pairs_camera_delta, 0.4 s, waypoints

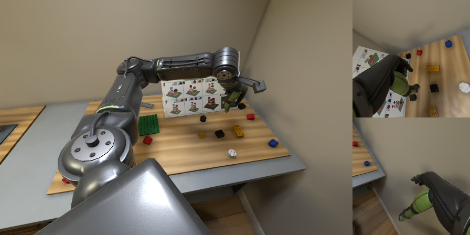R 461 131 169, 0 69 72, 78 -45 44, 96, tips 15 -12 123, 21 106 124, 4 106 125, -13 107 122, -28 104 102. L 225 -44 529, 0 69 72, -81 42 -41, 25, tips 16 -19 124, 16 -73 125, 6 -44 73, -10 -40 65, -21 -39 59. Base. Head 51 46. Camera 525, 0 -70 -72

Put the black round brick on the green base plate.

R: position x=+0 y=+0 z=+0 rotation rx=+0.0 ry=+0.1 rz=+0.0 | L: position x=-83 y=+16 z=+124 rotation rx=-0.3 ry=+1.9 rz=+1.9 grip=+3 thumb thumb_x=-1 thumb_y=+2 thumb_z=+0 index index_x=-1 index_y=-3 index_z=+0 middle middle_x=+0 middle_y=+0 middle_z=+0 ring ring_x=+0 ring_y=+0 ring_z=+1 little little_x=+0 little_y=+0 little_z=+1 | base forward=+0 left=+0 turn_left=+0.0
